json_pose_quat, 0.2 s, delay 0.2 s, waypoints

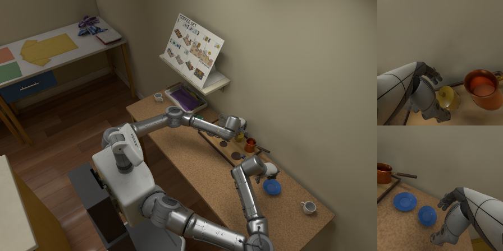R 626 -333 162, 5 -1 -100, 97 -26 5, 69, tips 12 8 134, 26 93 136, 7 93 135, -11 43 71. L 800 7 78, 7 5 -100, -94 -34 -8, 77, tips 11 -3 134, 26 -97 135, 7 -96 136, -11 -43 71. Base. Camera -116 -690 1360, 40 54 -74, 79 -61 -1
{"right": {"position": [0.626, -0.333, 0.162], "rotation": [0.018, 0.793, 0.609, 0.015], "gripper": 0.069, "thumb": [0.012, 0.008, 0.134], "index": [0.026, 0.093, 0.136], "middle": [0.007, 0.093, 0.135], "ring": [-0.011, 0.043, 0.071]}, "left": {"position": [0.800, 0.007, 0.078], "rotation": [0.039, -0.819, 0.573, -0.014], "gripper": 0.077, "thumb": [0.011, -0.003, 0.134], "index": [0.026, -0.097, 0.135], "middle": [0.007, -0.096, 0.136], "ring": [-0.011, -0.043, 0.071]}, "base": [0.000, 0.000, 0.000]}

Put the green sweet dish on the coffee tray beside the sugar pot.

{"right": {"gripper": 0.068, "ring": [-0.011, 0.044, 0.070]}, "left": {"rotation": [0.038, -0.819, 0.573, -0.014], "gripper": 0.099, "thumb": [0.009, 0.007, 0.134], "index": [0.026, -0.108, 0.136], "middle": [0.007, -0.109, 0.136]}}
